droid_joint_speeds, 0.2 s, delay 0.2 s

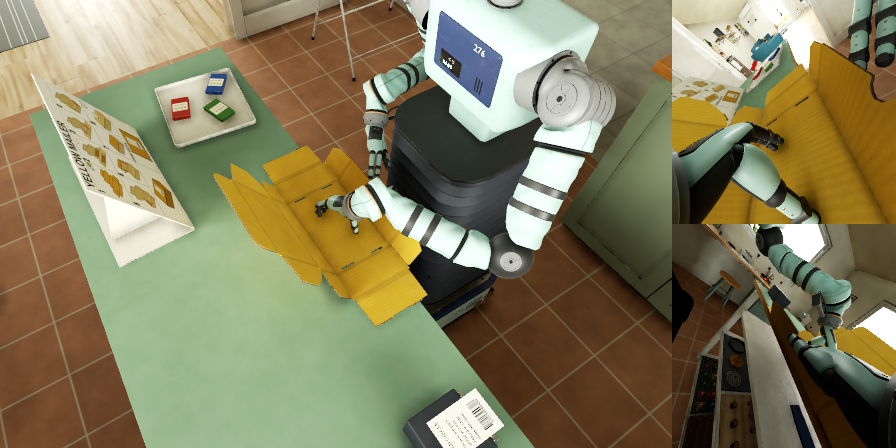R joints -30 12 -23 137 49 -66 -21, 236 -81 832, 19 22 -96, 62 73 29, 22, tips 47 87 62, 22 118 85, 6 125 89. L joints 36 29 -49 104 67 -72 13, 406 11 833, 2 -2 -100, -40 92 -2, 81, tips 12 11 103, 18 -89 104, 2 -90 105. Torso joints 286. Base. Camera 746 567 1775, -29 -48 -83, -85 52 -1

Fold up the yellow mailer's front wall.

[0.71, 0.05, -0.05, -0.09, 0.09, -0.90, 0.95, 0.68, 0.000, 0.000, 0.000, -0.001, 0.007, -0.007, -0.004, 0.004, -0.005, 0.00, 0.00, 0.00, 0.01, 0.00, -0.01, 0.01, 0.00, 0.000, 0.000, 0.000, 0.000, 0.000, 0.000, 0.006, 0.002, 0.000, -0.002, 0.000, 0.000, 0.00]
